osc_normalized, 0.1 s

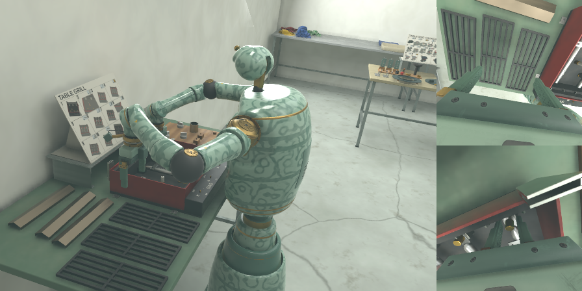R 549 -120 64, 0 0 -100, -17 -99 0, 30. L 383 399 236, -1 0 -100, 0 -100 0, 110. Base. Camera -195 1462 925, 24 -88 -42, -95 -31 10

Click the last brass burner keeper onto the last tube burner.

[0.001, -0.002, 0.027, 0.000, 0.000, 0.000, 0.46, 0.000, 0.000, 0.000, 0.000, 0.000, 0.000, -1.00, 0.000, 0.000, 0.000]
